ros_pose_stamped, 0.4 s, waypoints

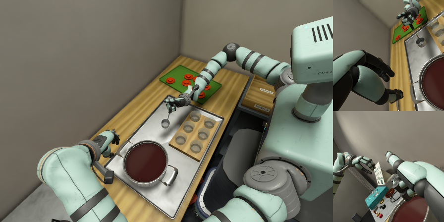R 453 96 252, -49 87 9, 87 49 10, 0, tips 54 80 67, 19 38 47, 4 38 46. L 521 358 308, 10 -14 -98, -37 91 -17, 27, tips 12 -19 105, 17 -58 105, 4 -59 105. Base. Camera 238 466 772, 36 -54 -76, -84 -54 -2
right_pose: {position: {x: 0.4532, y: 0.0957, z: 0.2522}, orientation: {x: -0.311, y: -0.599, z: -0.401, w: 0.619}}
right_gripper: {position: 0.0000}
right_thumb: {thumb_x: 0.0542, thumb_y: 0.0799, thumb_z: 0.0667}
right_index: {index_x: 0.0192, index_y: 0.0382, index_z: 0.0472}
right_middle: {middle_x: 0.0044, middle_y: 0.0378, middle_z: 0.0455}
left_pose: {position: {x: 0.5209, y: 0.3580, z: 0.3080}, orientation: {x: -0.194, y: 0.977, z: -0.081, w: 0.038}}
left_gripper: {position: 0.0266}
left_thumb: {thumb_x: 0.0124, thumb_y: -0.0195, thumb_z: 0.1048}
left_index: {index_x: 0.0175, index_y: -0.0585, index_z: 0.1054}
left_middle: {middle_x: 0.0036, middle_y: -0.0588, middle_z: 0.1051}
base: {forward: 0.0000, left: 0.0000, turn_left: 0.000}

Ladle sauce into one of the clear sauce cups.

right_pose: {position: {x: 0.4429, y: 0.1161, z: 0.2543}, orientation: {x: -0.276, y: -0.615, z: -0.370, w: 0.639}}
right_thumb: {thumb_x: 0.0541, thumb_y: 0.0799, thumb_z: 0.0668}
right_index: {index_x: 0.0189, index_y: 0.0402, index_z: 0.0471}
right_middle: {middle_x: 0.0044, middle_y: 0.0394, middle_z: 0.0441}
left_pose: {position: {x: 0.5207, y: 0.3583, z: 0.3080}, orientation: {x: -0.194, y: 0.977, z: -0.081, w: 0.038}}
left_gripper: {position: 0.0262}
left_thumb: {thumb_x: 0.0124, thumb_y: -0.0196, thumb_z: 0.1048}
left_index: {index_x: 0.0168, index_y: -0.0584, index_z: 0.1052}
left_middle: {middle_x: 0.0036, middle_y: -0.0589, middle_z: 0.1051}
